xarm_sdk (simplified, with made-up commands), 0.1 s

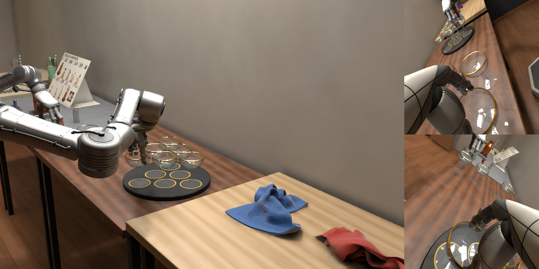R 580 -91 121, -1 -1 -100, -8 100 -1, 78, tips 11 5 134, 26 100 136, 7 99 135, -11 46 60. L 329 461 105, 0 0 -100, -57 82 0, 92, tips 10 3 134, 26 -106 136, 7 -106 135, -11 -43 71. Base. Camera 218 -1542 696, 36 88 -32, 92 -38 0
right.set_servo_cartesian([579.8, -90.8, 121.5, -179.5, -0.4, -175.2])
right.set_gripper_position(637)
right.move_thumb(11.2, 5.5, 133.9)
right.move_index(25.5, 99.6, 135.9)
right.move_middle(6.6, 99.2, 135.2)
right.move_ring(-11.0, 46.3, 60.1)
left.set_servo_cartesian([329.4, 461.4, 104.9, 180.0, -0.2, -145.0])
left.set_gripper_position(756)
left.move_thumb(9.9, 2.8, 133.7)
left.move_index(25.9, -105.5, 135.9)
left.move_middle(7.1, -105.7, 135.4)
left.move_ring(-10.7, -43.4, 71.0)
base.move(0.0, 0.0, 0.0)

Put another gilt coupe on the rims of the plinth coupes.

right.set_servo_cartesian([579.4, -90.4, 119.7, -179.6, -0.4, -175.2])
right.set_gripper_position(529)
right.move_thumb(11.2, 5.5, 134.9)
right.move_index(25.5, 98.6, 135.9)
right.move_middle(6.6, 98.3, 135.2)
right.move_ring(-11.0, 46.2, 60.4)
left.set_servo_cartesian([328.5, 461.0, 102.8, 180.0, -0.1, -145.1])
left.set_gripper_position(613)
left.move_thumb(11.9, -7.2, 133.7)
left.move_index(25.9, -96.5, 134.9)
left.move_middle(7.1, -95.7, 135.4)
left.move_ring(-10.7, -43.5, 70.7)
base.move(0.1, 0.1, 0.0)
